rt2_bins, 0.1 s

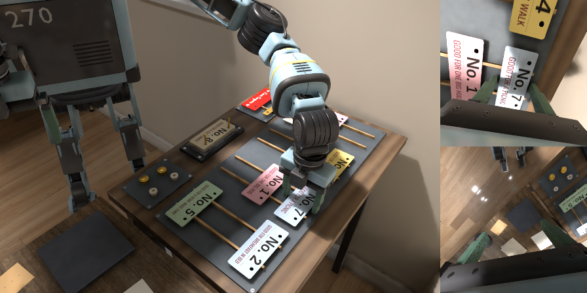R 425 -80 255, 0 0 -100, 0 100 0, 110. L 535 450 20, 0 1 -100, 87 50 0, 68. Base. Camera 976 110 627, -73 24 -64, 32 95 -2

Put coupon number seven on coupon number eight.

0 128 128 128 128 128 128 0 128 128 128 128 128 128 142 128 128 128
